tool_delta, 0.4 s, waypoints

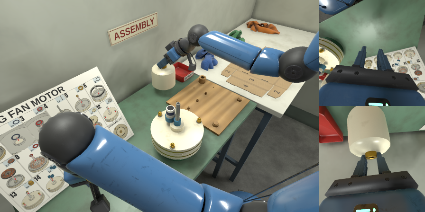R 0 456 733, -58 72 38, -55 0 -84, 31. L -150 442 192, -4 99 14, -96 0 -27, 34. Base. Camera 618, -2 71 71, 100 3 0

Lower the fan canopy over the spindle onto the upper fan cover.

R482585377496500495470 L500500500 B500500500
